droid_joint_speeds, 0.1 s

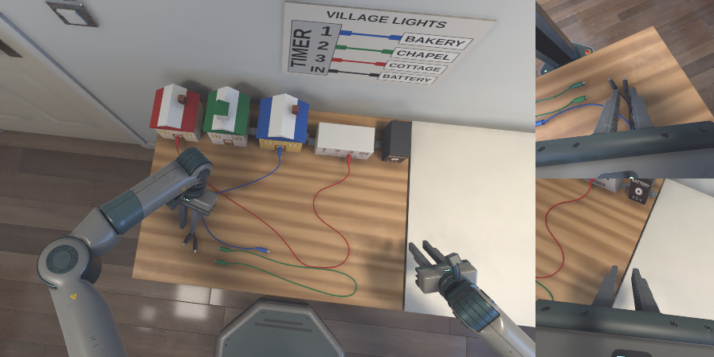R joints 30 63 -37 131 -130 78 39, 551 -326 110, 50 13 -86, 26 -97 0, 28. L joints 80 40 -98 82 -81 105 -154, 541 330 71, -52 17 -84, 30 95 0, 21. Torso joints 732. Base. Camera 487 72 1166, 20 4 -98, 11 -99 -2

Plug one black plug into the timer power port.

[0.00, 0.00, 0.00, 0.00, 0.00, 0.00, 0.00, 0.78, -0.13, 0.06, -0.07, 0.20, -0.20, -0.12, -0.13, 0.84, 0.000, 0.000, 0.000, 0.00]
